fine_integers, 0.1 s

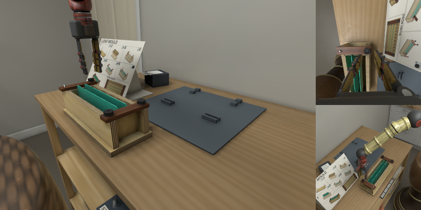R 455 520 172, 1 1 -100, 100 8 1, 42. Base. Camera 183 -218 325, 59 70 -40, 76 -65 -1
45504,52004,17249,21281,23103,152,4213,0,0,0

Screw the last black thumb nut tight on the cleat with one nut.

46837,49782,16684,17946,25757,69,4214,0,5,0
